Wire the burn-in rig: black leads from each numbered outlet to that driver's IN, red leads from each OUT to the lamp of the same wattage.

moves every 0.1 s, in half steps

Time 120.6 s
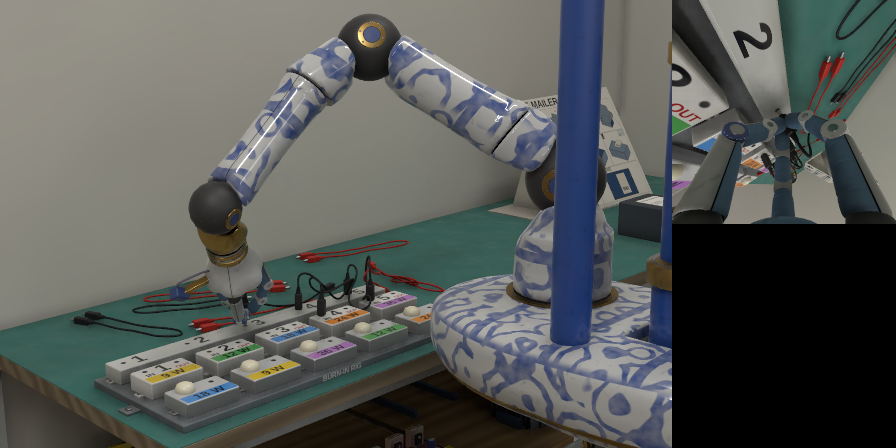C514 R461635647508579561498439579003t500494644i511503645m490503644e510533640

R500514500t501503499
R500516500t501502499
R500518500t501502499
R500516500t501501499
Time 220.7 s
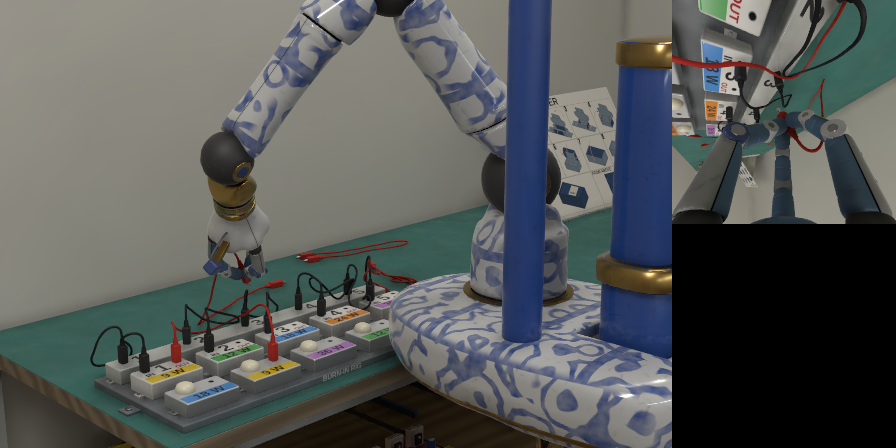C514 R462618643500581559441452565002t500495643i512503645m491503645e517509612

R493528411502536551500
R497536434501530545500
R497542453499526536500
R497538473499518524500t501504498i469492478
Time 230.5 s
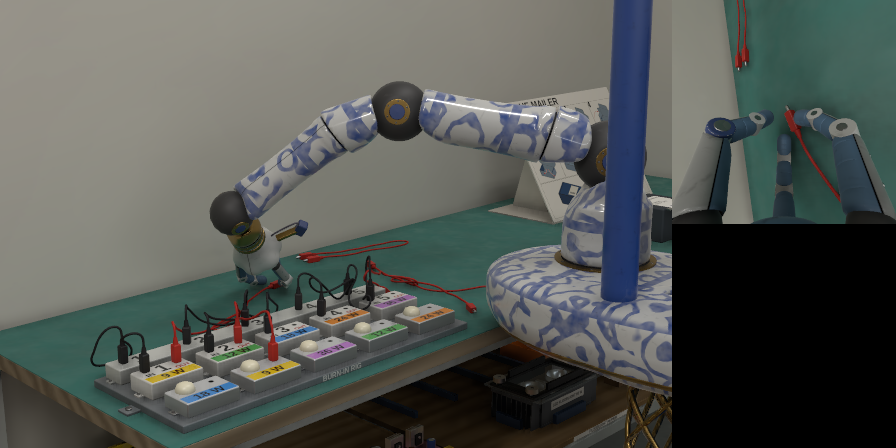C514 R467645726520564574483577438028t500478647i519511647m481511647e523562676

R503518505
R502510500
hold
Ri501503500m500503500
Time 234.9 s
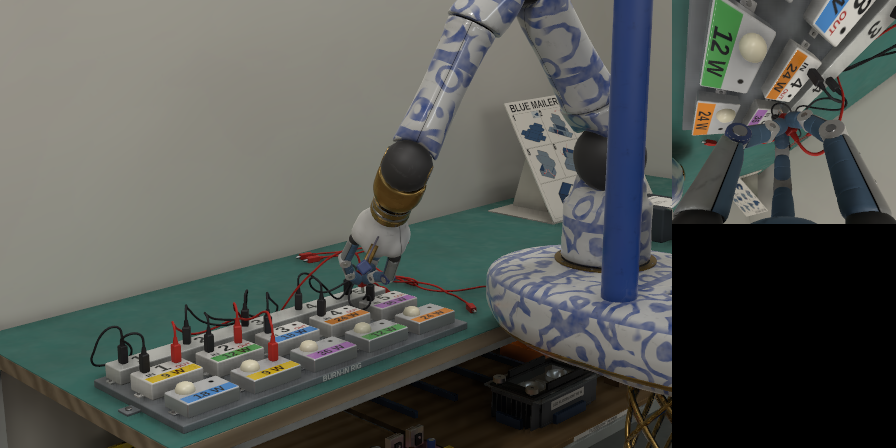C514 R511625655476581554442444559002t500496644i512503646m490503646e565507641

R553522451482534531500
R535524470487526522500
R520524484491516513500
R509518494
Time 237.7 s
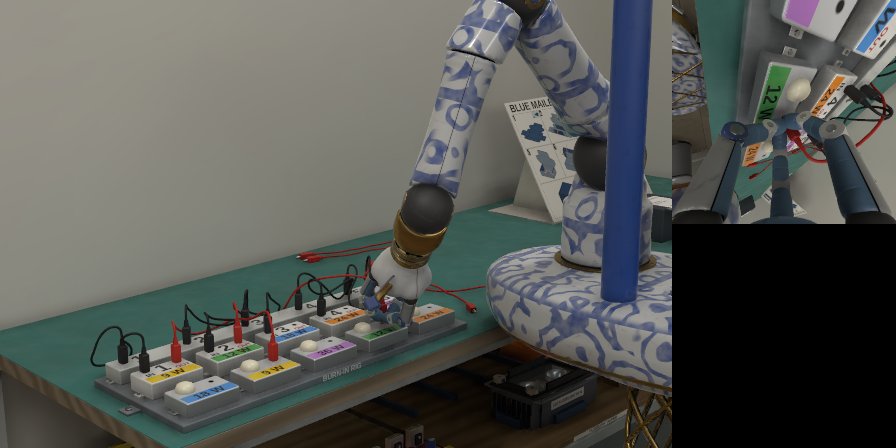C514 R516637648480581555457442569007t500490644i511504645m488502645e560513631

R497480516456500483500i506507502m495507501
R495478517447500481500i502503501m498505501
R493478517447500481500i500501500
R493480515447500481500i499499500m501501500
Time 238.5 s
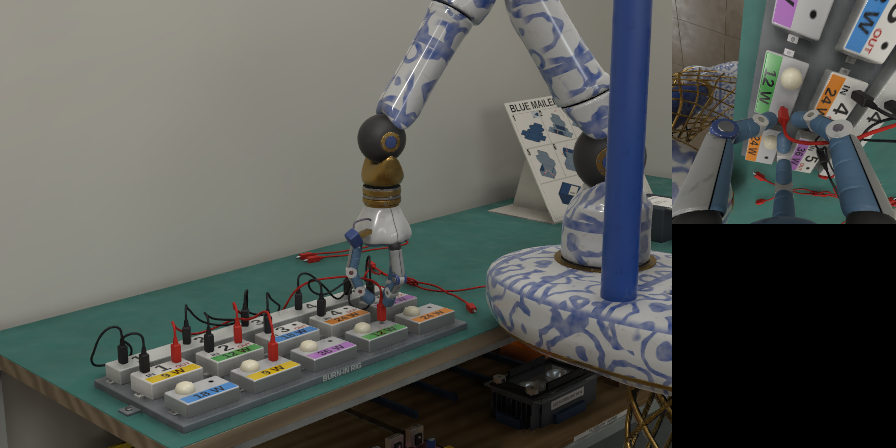C514 R515631651500600501450499587020t500482646i515509647m484509646e564505666

hold
hold
hold
R500502498t500502500i498498500m502499500
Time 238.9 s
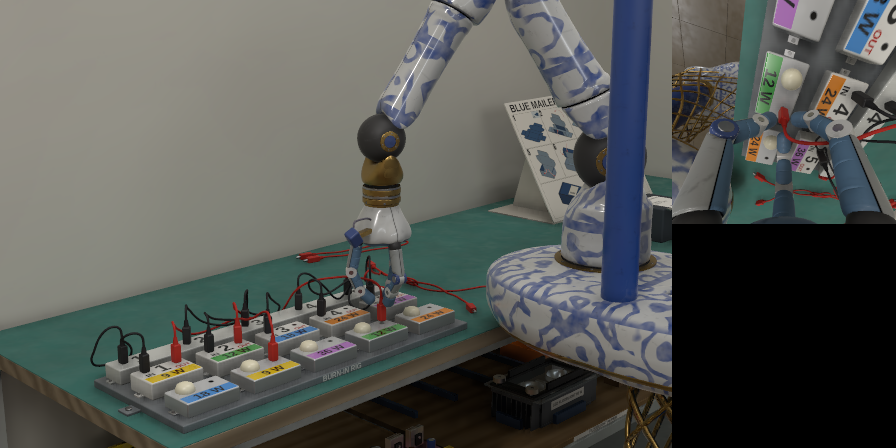C514 R515631651500600500450500587020t500482646i515509647m484509646e564505666

R501504496t500504500i496497500m504498500
R501502496i495497500m504498500
Rt500504501i495498500m504498500
Rt500504501i495497500m504498500
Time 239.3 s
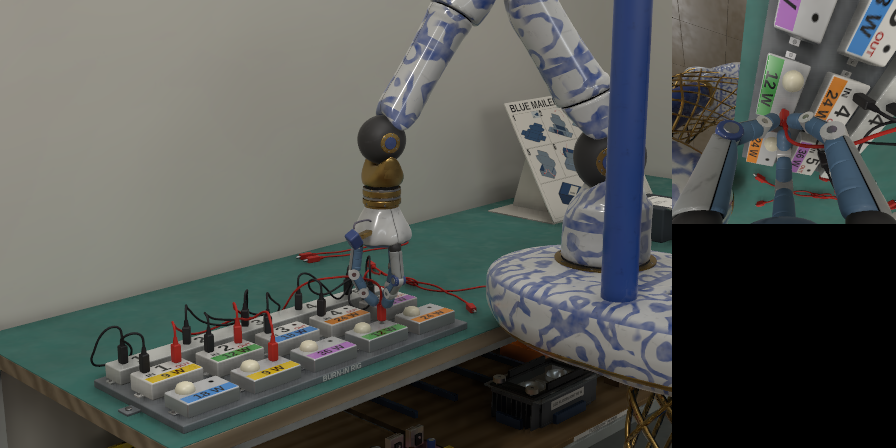C514 R515632651500600500450500587010t500487647i511506647m489507647e563505666

Rt500504500i495497500m504498500
Rt500506500i499500500m504497500
Rt500506499m500500499
Rt500505500m500500499
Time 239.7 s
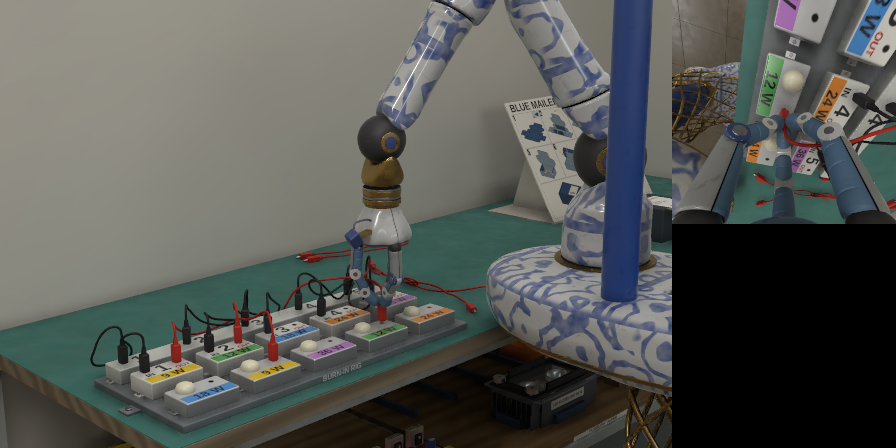C514 R515632651500600500450500587005t500492647i510506647m490506647e563505666

Rt500505497i489494495m509495495
Rt500503497i489493494m510494495
Rt500504497i490494495
Rt500506497i489494494m511495495
Ri488494493m512494494
R502502498t500508496i487493493m513494494
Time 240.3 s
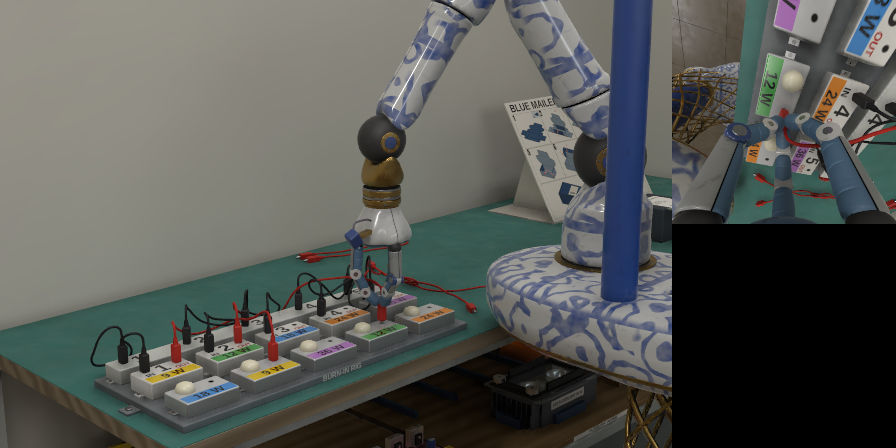C514 R515632651500600500450500587003t500492646i509504647m490504647e563505666

R502504498i486493492m514493493
R502508498t500509495i485492491m515493492
R502514498t500510494i483491490m516492490
R502520498498500498500
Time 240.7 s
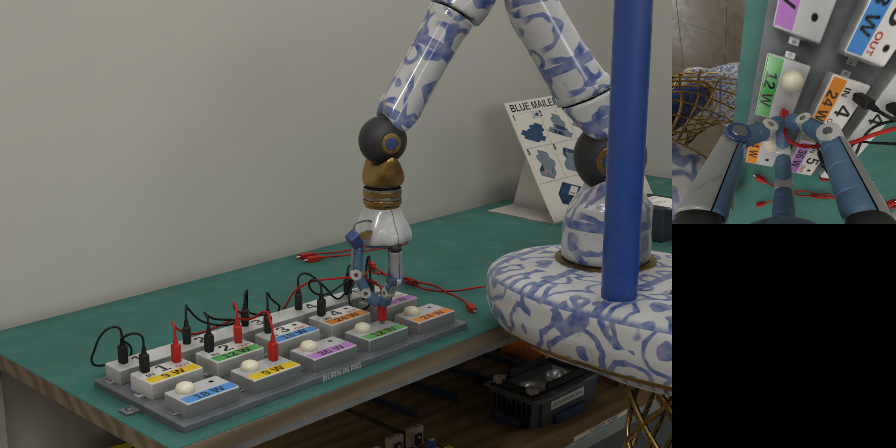C514 R515632651499600500450499587002t500493646i509504647m490505647e563505666

R502524498t500511494i481490489m518491489
R502526498t500512493i480489487m519490488
R504528499t500513493m520490488
Rt500514492i478489486m521489487
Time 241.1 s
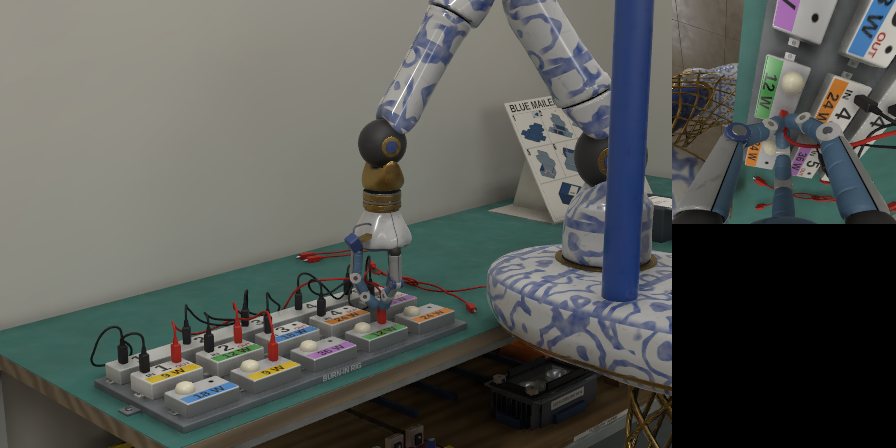C514 R515633651499600500451499587002t500493646i509504647m490504647e562505666

Ri477488485m522489486
R504518501t500515491i476488484m523488485
R504510501
hold
R504510501
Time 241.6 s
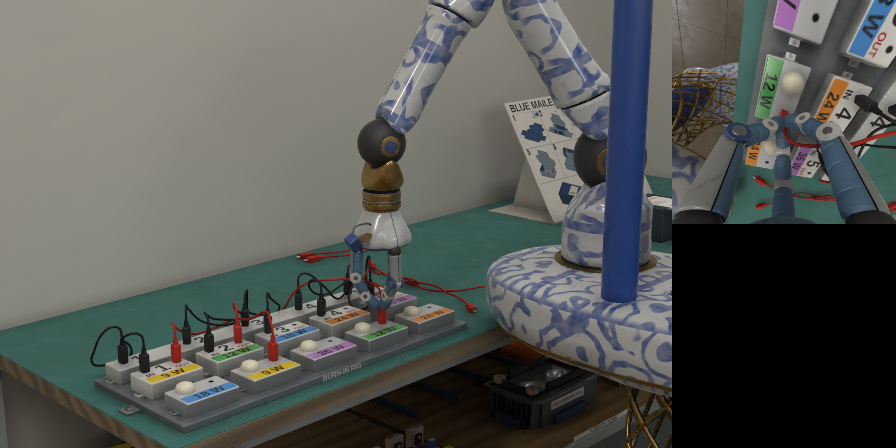C514 R515633651499600500450500587002t500493646i509504647m490504647e562506666

hold
hold
R502504500t500513492i479489485m521489486
R500498500t500503497i490495493m510496493
R500488500t500492500i503503498m497503498
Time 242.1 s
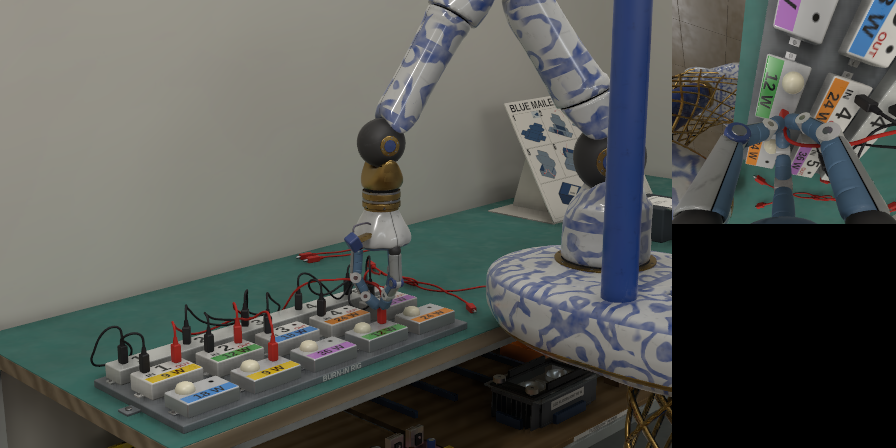C514 R515633651500600500450500587002t500492646i509504647m490504647e562505666

R500476500t500488501i508506500m493506500
R500460500t500488501i509507500m491507500
R499452504500502502500t500493501m493504501
R498448518496514507500t500498500i503502500m497501500
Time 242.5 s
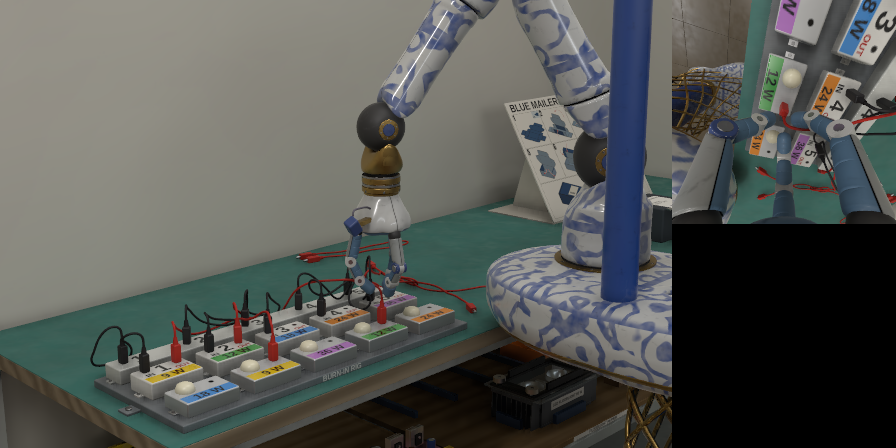C514 R515625651500600500451500587023t500480647i516510646m483510646e568502666

R498450538493530513500m500500501
R496464571490542518500
R494480599486548520500
R493496617484548519500
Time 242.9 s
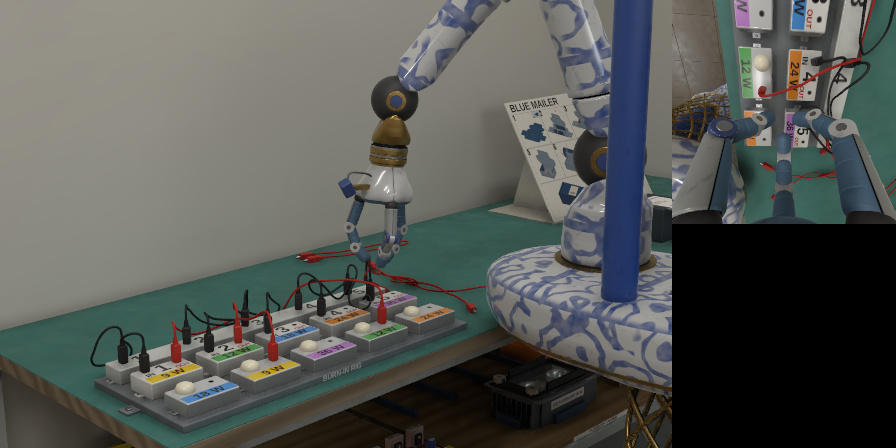C514 R513617664486599494477503597024t500480647i517510646m483510647e580498669

R490504622484544519500
R489510624482542517500
R491514627482542517500
R491518625481540515500e500522584
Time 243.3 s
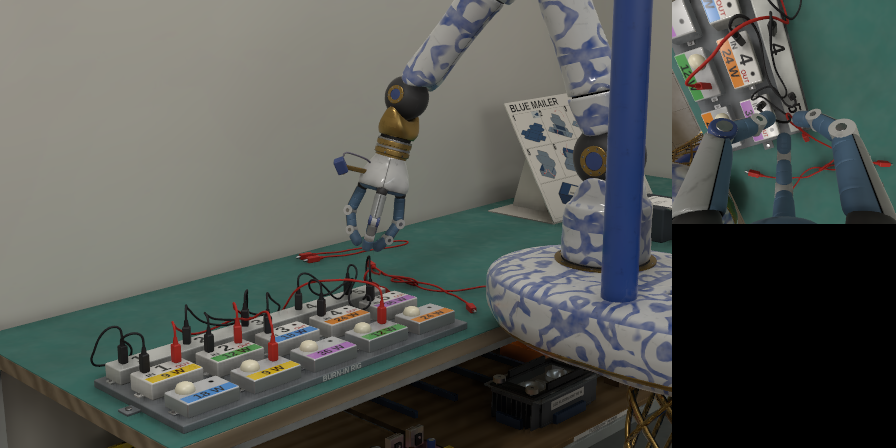C514 R511619691471595488508515598024t500480647i517510646m483510647e581500680

R489518624481538515500
R489520624479536514500
R490520622479536514500
R491522625477536514500
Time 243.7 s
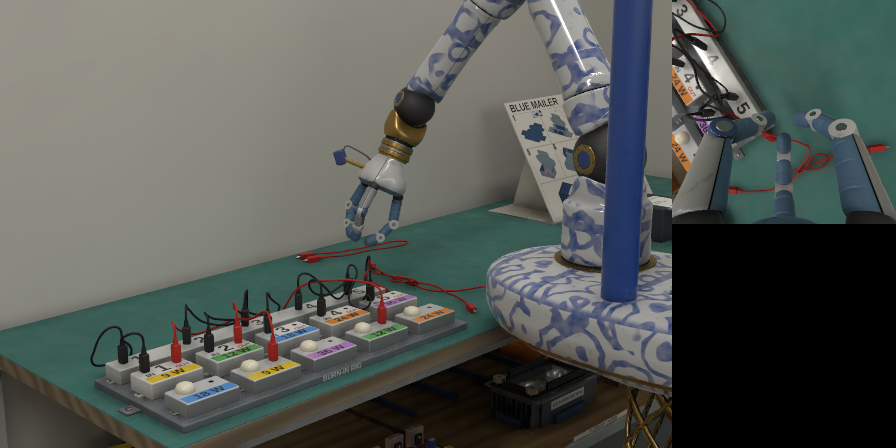C514 R508623717458589482532532589024t500480646i517510646m483510647e581507700

R489522624475534511500
R488524622475534511500
R488526622473534513500
R488528620471534513500
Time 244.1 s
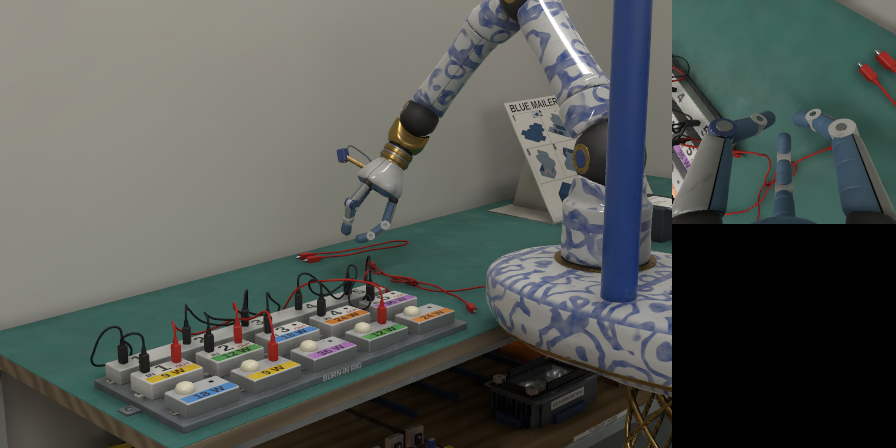C514 R504628743447581477549552570024t500480646i517510646m483510647e582520718

R486528620469534512500
R484528609469532510500
R483530595469528510500
R481530576472526509500
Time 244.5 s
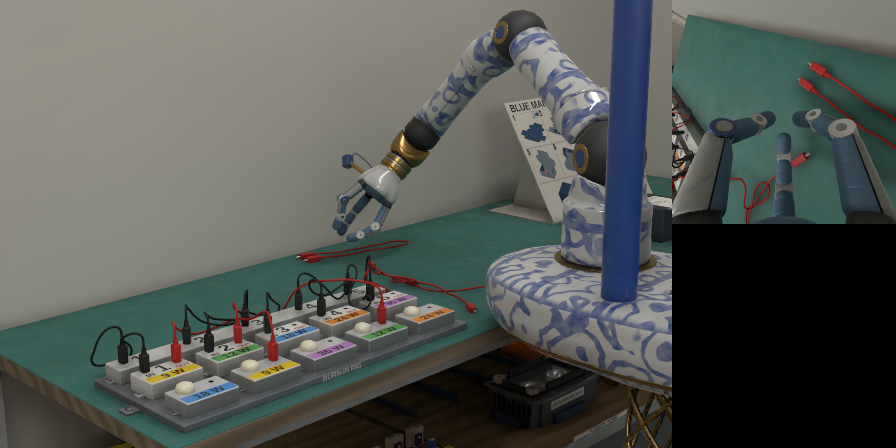C514 R501634766436571473558569544024t500480646i517510646m483510647e580539732

R478530559474524507500
R476526536480518506500
R480522516487512504500
R487512504
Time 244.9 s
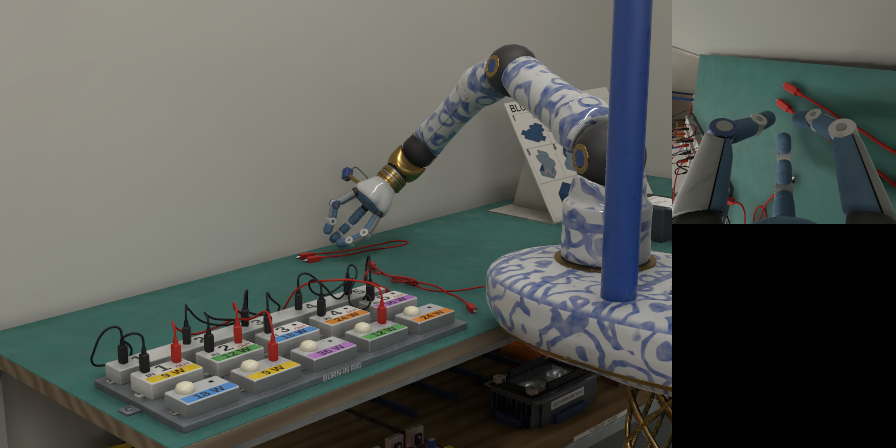C514 R496640775429565471560576525024t500480646i517510646m483510647e578553738

R494506501
hold
R498500498
hold
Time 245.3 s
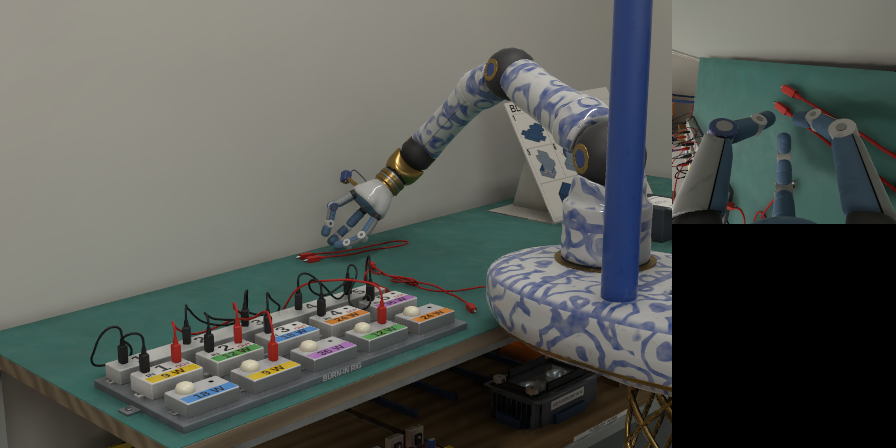C514 R495641775429565472560576524024t500480646i517510646m483510647e578554738

hold
hold
R472508486
R448516473498498502500
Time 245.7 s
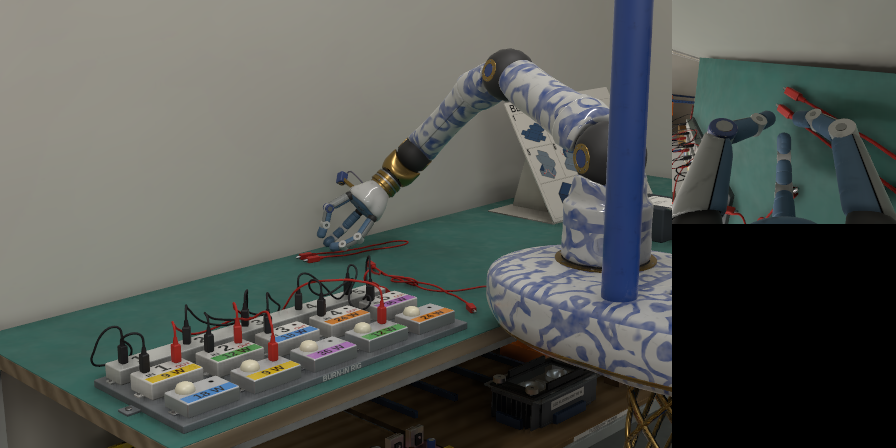C514 R491642773429564471560577524024t500480646i517510646m483510647e577554738

R454526474
R474528487500500500500
R491524494
R496518497
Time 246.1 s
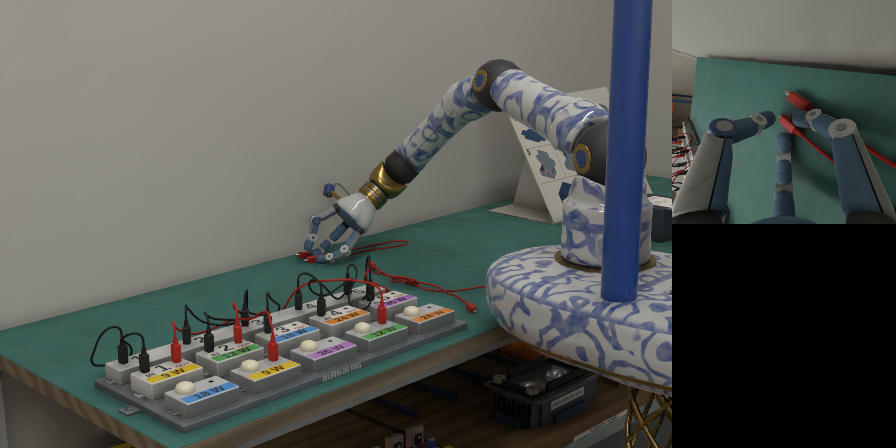C514 R486647770429564471559577524023t500480646i517510646m483509647e573559737

hold
Ri500501501m500501500
Rm500502500
hold
R498504498t500503500i498501501m503501500
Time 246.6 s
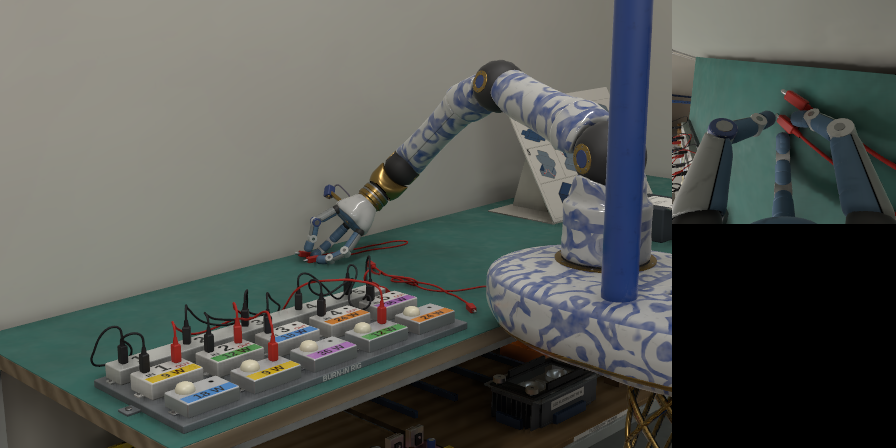C514 R487647770429564471559577524022t500480646i516508646m483508646e573559737

R498508498t500505500i496499501m505499500
R498510498
Rt500505500i495499500m504499500
R498508498t500505500i495500500m504500501
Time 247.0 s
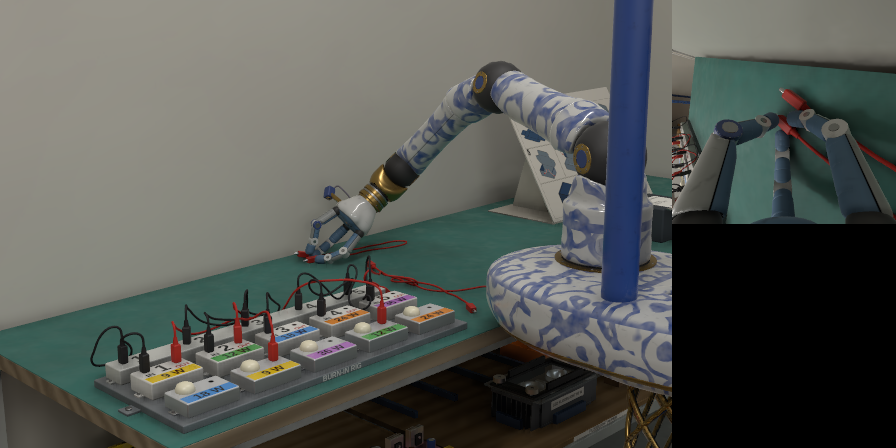C514 R486648770429564471559577524013t500485647i514504646m487505646e573560737

Rt500505500i499503500m500503501
Rt500505500
Rt500505500
Rt500503498i494501498m506500498
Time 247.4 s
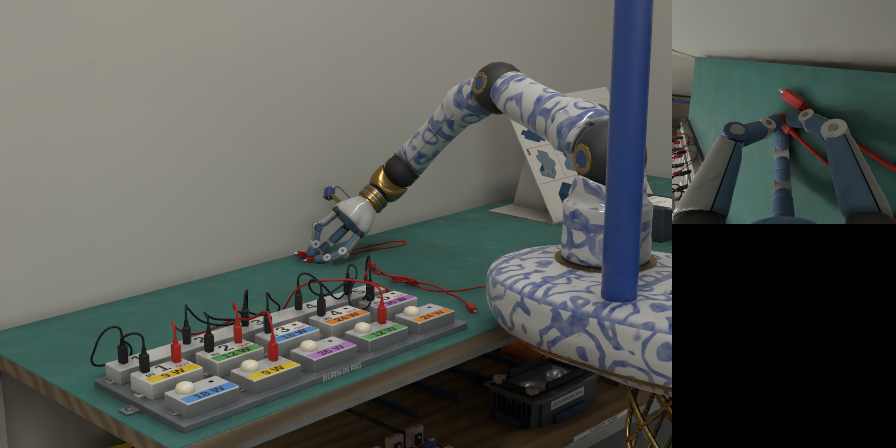C514 R486648770429564471559577524008t500491647i513504646m488504646e572560738

Rt500511493i483494492m516494492
Rt500518488i475489484m525489484
Rt500520488i473488482m526488482
hold
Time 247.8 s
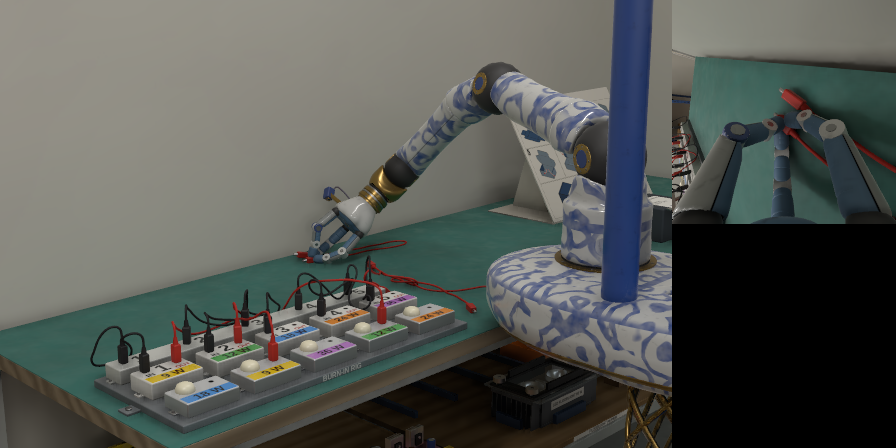C514 R486648770429564471559577524004t500493645i511502645m489503645e572560738

Rt500518489
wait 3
R500502500
R500498500
R500490500
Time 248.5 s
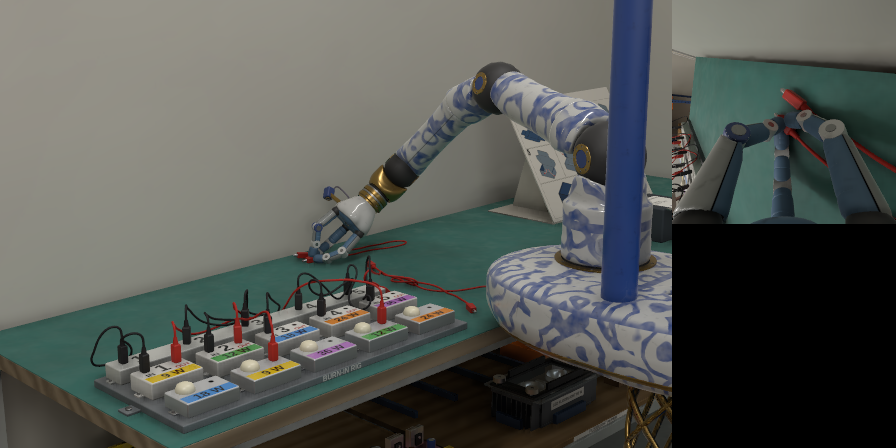C514 R486648770429564471559577524003t500494645i511502645m489503645e572560738

R500480500
R500472498502498498500
R500462490509494496500
R498450479518488491500
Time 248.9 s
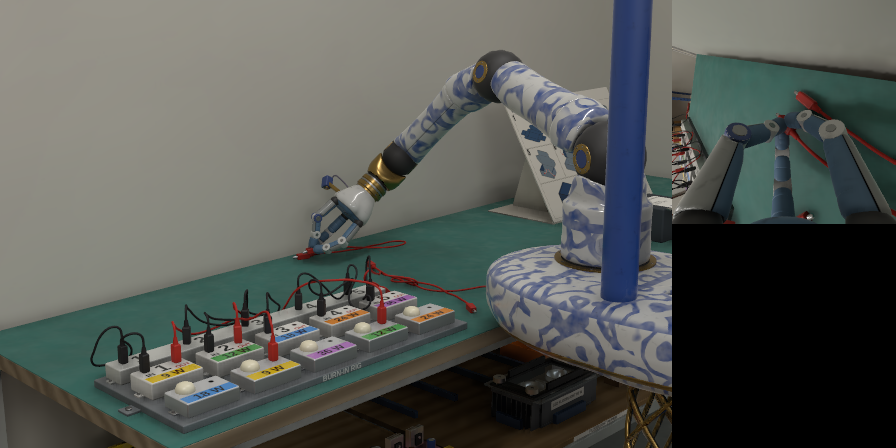C514 R486643770430566471560575527002t500495644i511503646m489503645e572555736

R497440454529480486500
R495438432536472481500
R491440404539464479500
R490446386541460478500
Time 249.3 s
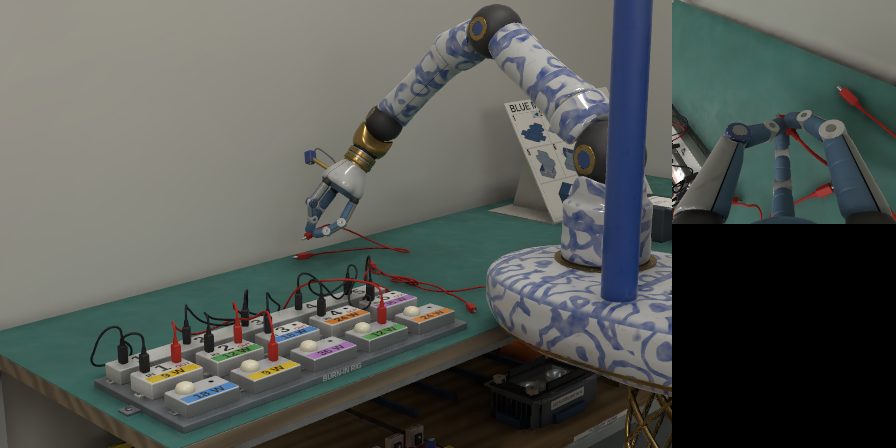C514 R486629753446581478558555560002t500496644i511503646m489503645e568534723

R493454374539458479500
R493460370536456481500
R493470370536454483500
R492474368536454485500
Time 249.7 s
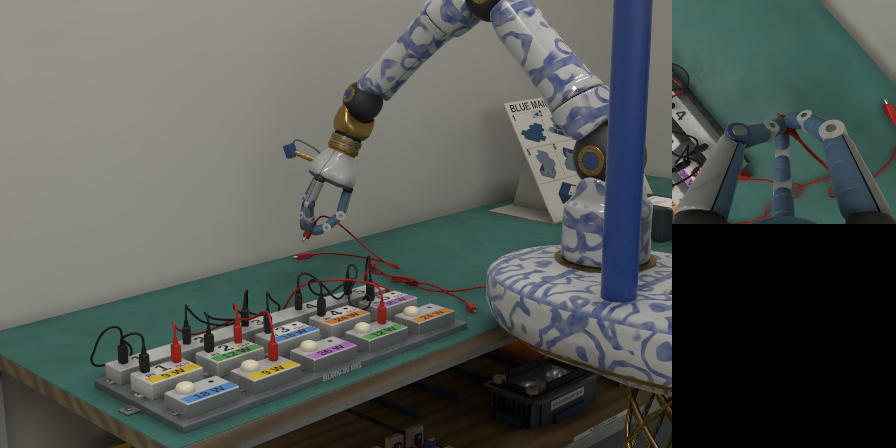C514 R485622726462592488539527588002t500496644i511503646m489503645e564516702

R492478366535452487500
R492482368533454488500
R492486368535454491500
R494490368536454493500
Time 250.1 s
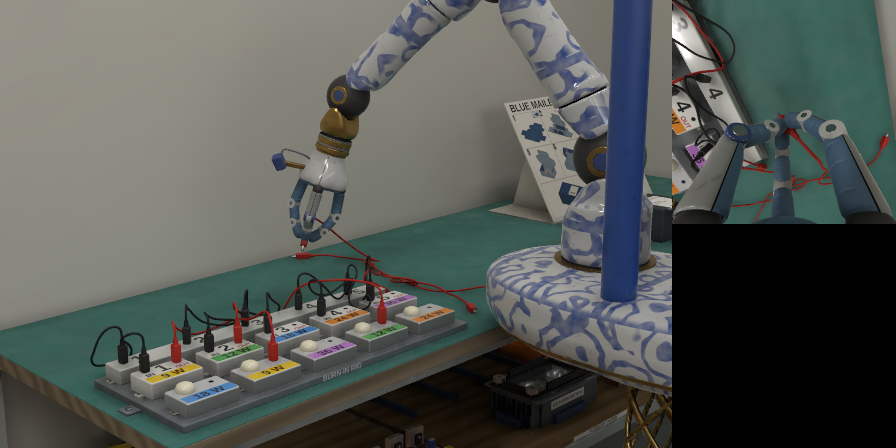C514 R484618699470595502508501600002t500496644i511503646m489503645e563508681

R496494367538452495500
R495498364538452495500
R495504364542454496500
R494510366546454497500
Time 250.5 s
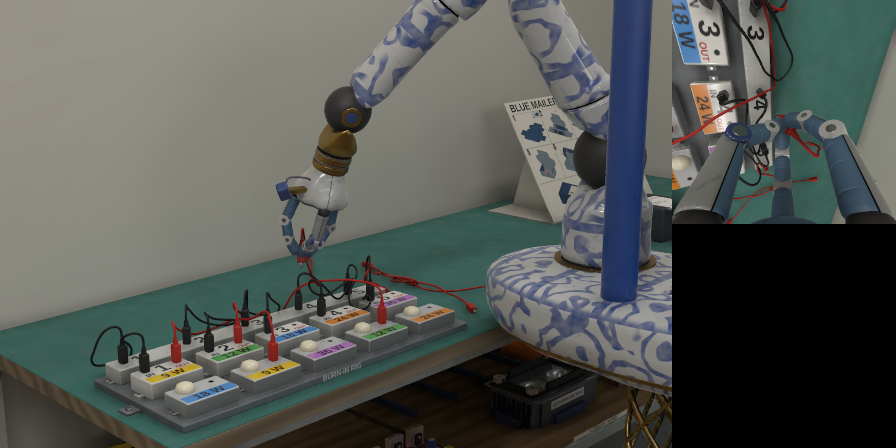C514 R483618671469593519473472592002t500496644i511503646m489503645e563505659

R495518374546456497500
R496526389544458496500
R498534410539464498500e489536402
R499540433535472497500
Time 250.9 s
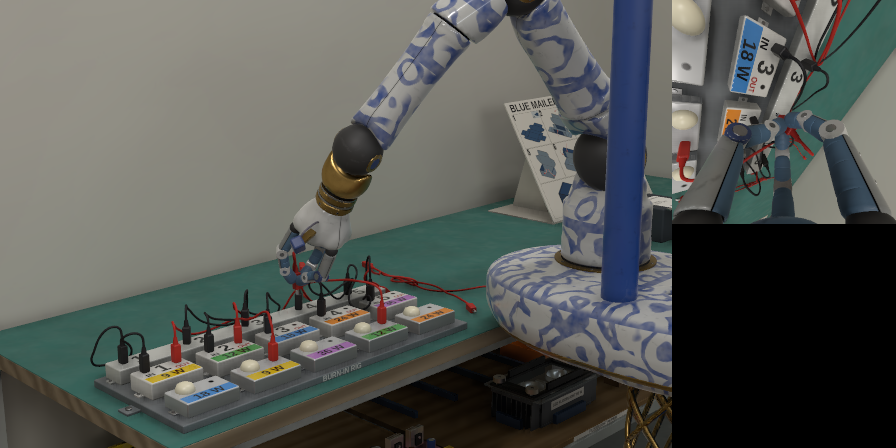C514 R483624650463585537449448569002t500496644i511503646m489503645e562510636

R500540459525480497500
R500532480513488498500
R499520494
hold
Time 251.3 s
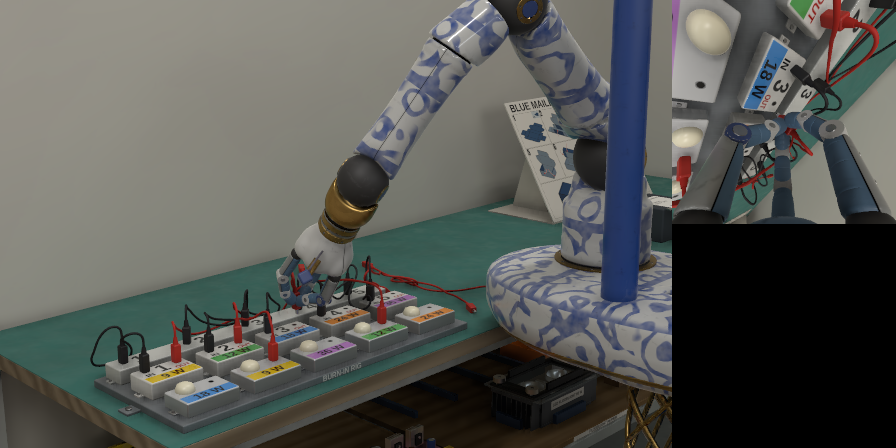C514 R482630646461582542444443560002t500496644i511503646m489503645e559516626

R500504498500500500500
hold
hold
hold
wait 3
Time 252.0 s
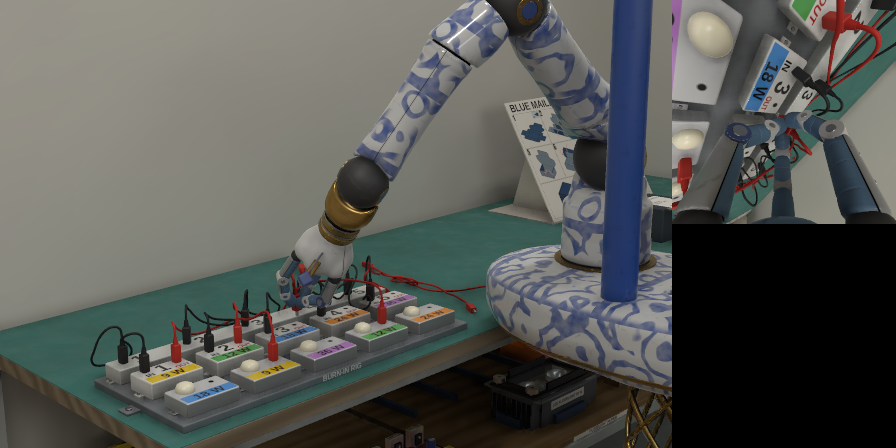C514 R483630646461582542444443560002t500496644i511503646m489503645e559517626

R497500504495500505500
R495504505490500510500
R497510504492500509500
R500516502
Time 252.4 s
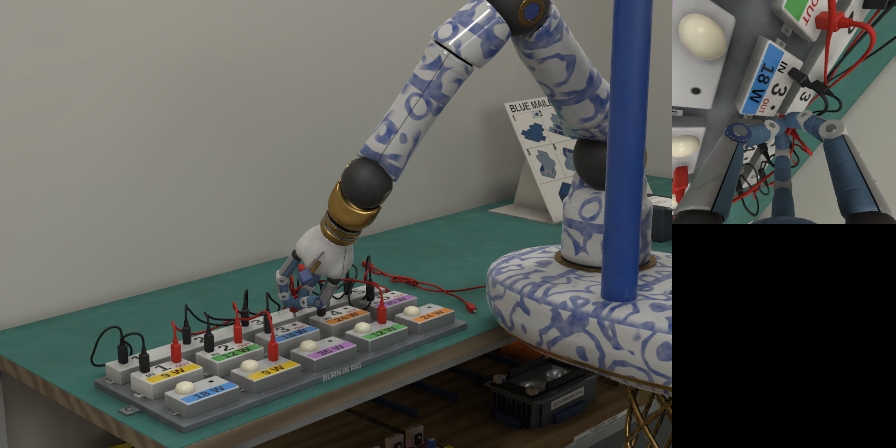C514 R482631647457582538446443562002t500496644i511503646m489503645e560517625

R500516500
R500514500
R500514500
R500514500
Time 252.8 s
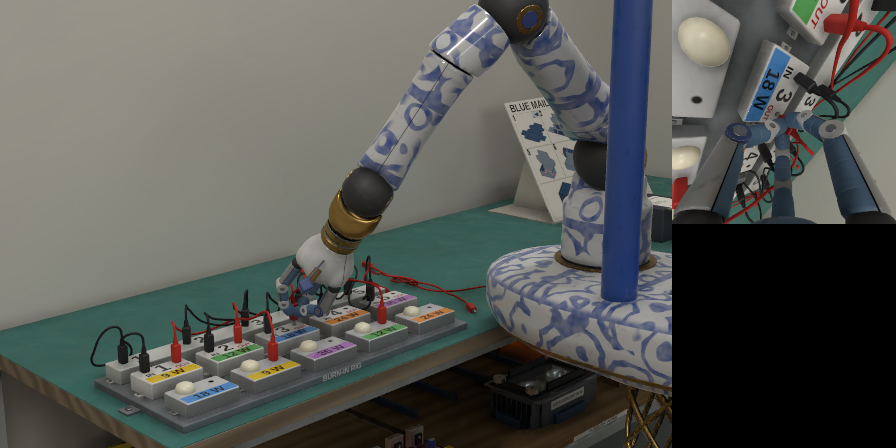C514 R482634647457582538447443562002t500496644i511503645m490504645e559519622

R500516502
R500518502t500513491i473489481m526487481
R500516502
hold
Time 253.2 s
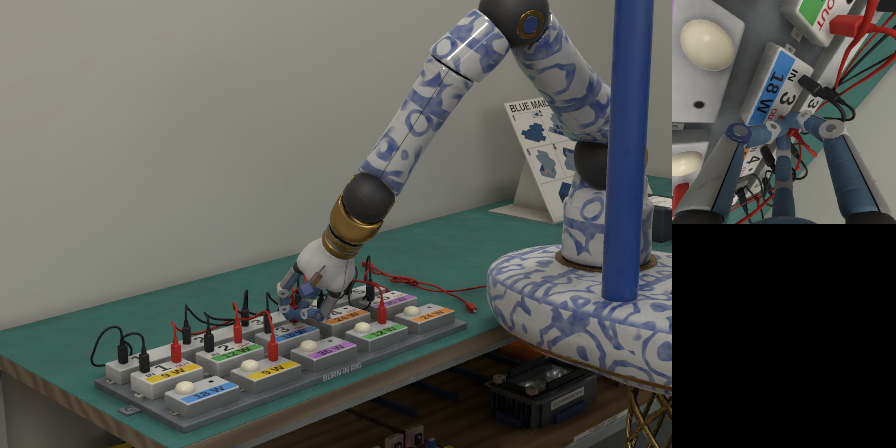C514 R482636646456582538447443562001t500498642i511503645m490505645e558520621

Rt500511493m525486481
hold
hold
R500504502t500505497i485495492m514492492
R500500500t500500499i499500500m501500500
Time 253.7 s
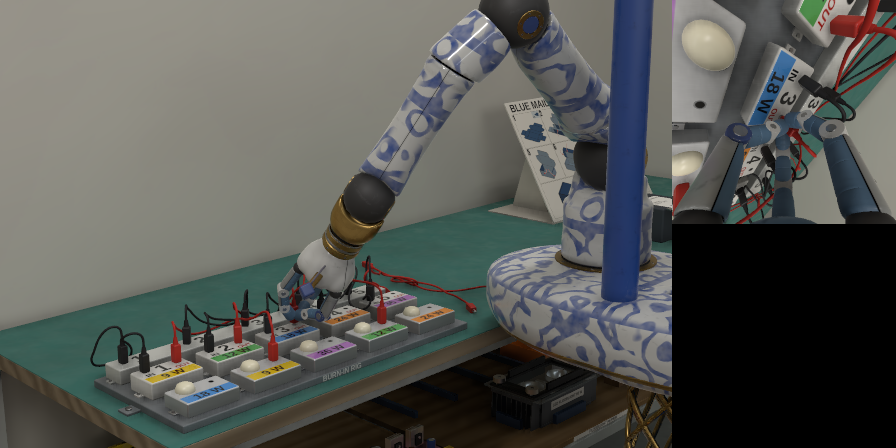C514 R482636646456582538447443562002t500497643i512503646m489504646e559520621

R500498500t500499500i501500500m500501500
R500496502496500497500t500499500i501501500m499501500
R496490507485500483500t500498500i501501499m499501499
R494482511472502468500t500497500i501502500m499501500
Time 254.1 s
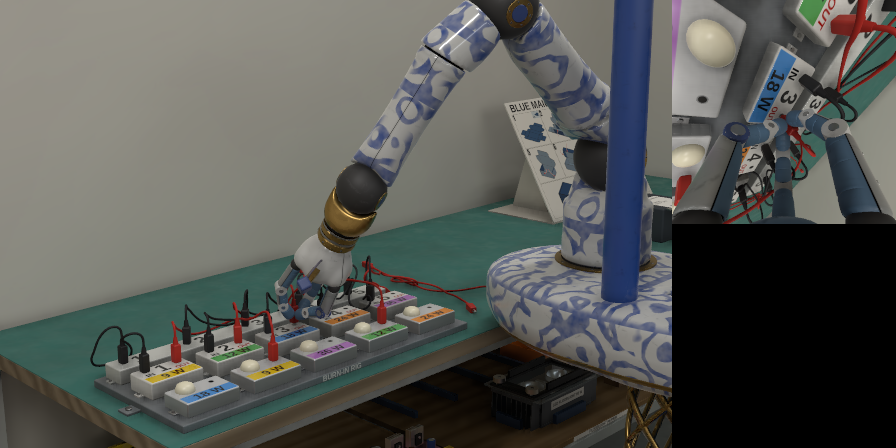C514 R482635647463587532443451566006t500495643i514504646m487506646e556518628

R489476514463502460500t500491502i504505500m495504500
R487476512462500458500t500488503i504506501
R488480510460498457500t500488503i503506500m497503500
R490484510461498460500t500493502i500502501m499501501
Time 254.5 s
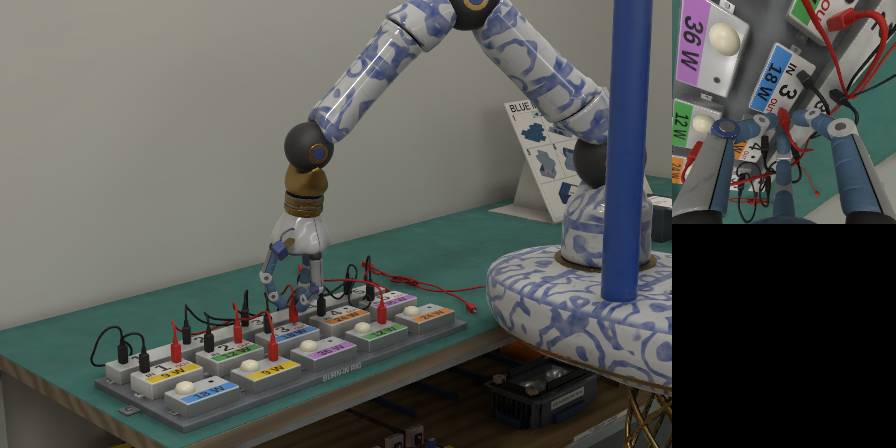C514 R480631648492599508434489574022t500482646i518509646m483509646e547516657

R495488507475500474500t500498501
R498494502
R500496498i499500500
R500498500498500500500
